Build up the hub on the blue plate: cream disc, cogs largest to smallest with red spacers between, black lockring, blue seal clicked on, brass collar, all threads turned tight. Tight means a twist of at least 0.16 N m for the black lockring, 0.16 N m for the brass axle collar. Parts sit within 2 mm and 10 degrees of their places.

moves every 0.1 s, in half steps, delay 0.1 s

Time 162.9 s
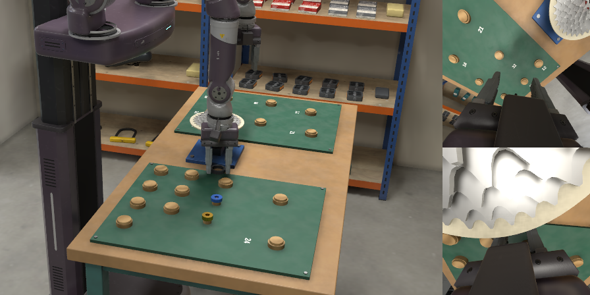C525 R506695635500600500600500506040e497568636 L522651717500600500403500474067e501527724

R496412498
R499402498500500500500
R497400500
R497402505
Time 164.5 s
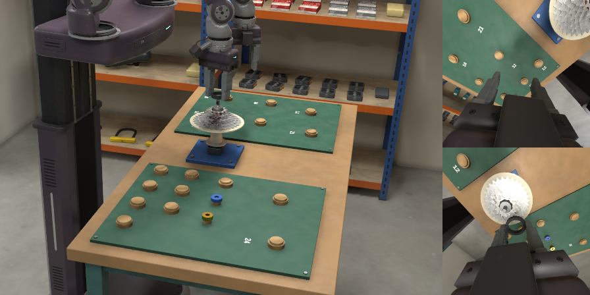C525 R504651659500600499583499445040e479528655 L522650717500600500403500474067e501527724

R497508537502528499500
R498520525500518500500
R497530515500508500500
R498532507
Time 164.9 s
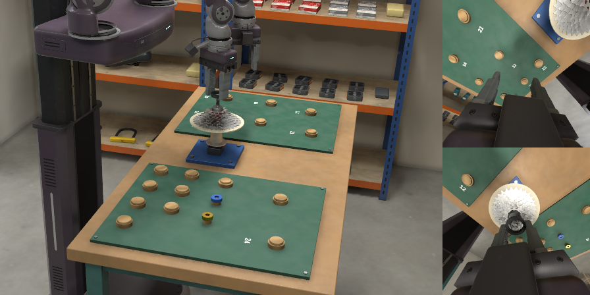C525 R504654666500600499572500431040e480530661 L522650717500600500403500474067e501527724

R497526503
R497516500
hold
hold
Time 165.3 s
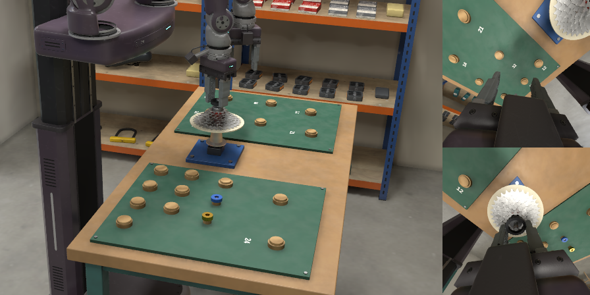C525 R504659667500600499572500431040e483535662 L522650717500600500403500474067e501527724

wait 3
R497498500
hold
hold
R497504500 L503498516
R496512498 L510498531
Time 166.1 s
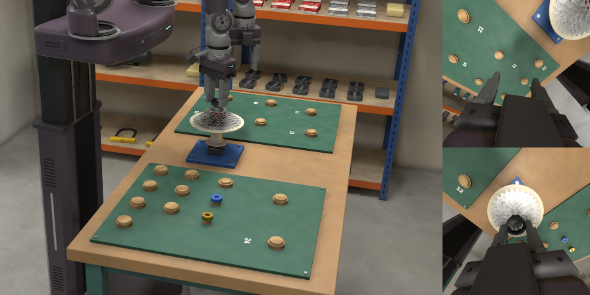C525 R504659667500600499572500431040e483535662 L522650717500600500403500474067e501527724

R499514498 L511498532
R499512498 L507498528
R497506500 L503498516
R497502500
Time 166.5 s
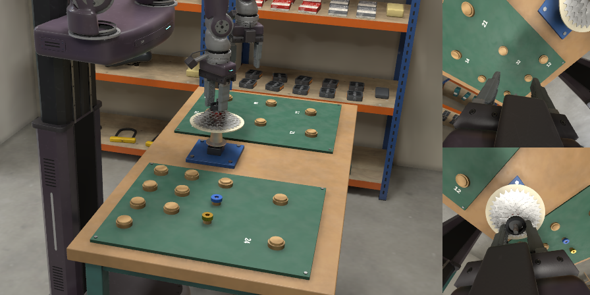C525 R504662666500600499572500431040e485537662 L525650724500600499403500474067e503527729

hold
hold
hold
hold
L499498498
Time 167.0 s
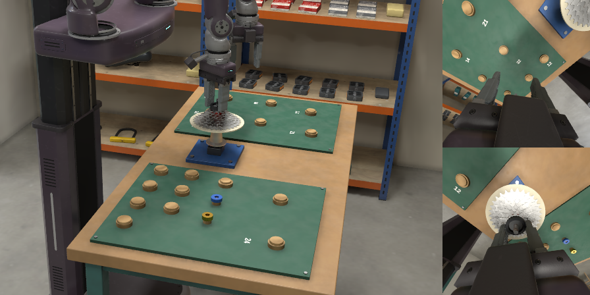C525 R504662666500600500572500431040e485537662 L525650724500600500403500474067e503527729

L497498497
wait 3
R497498500
hold
hold
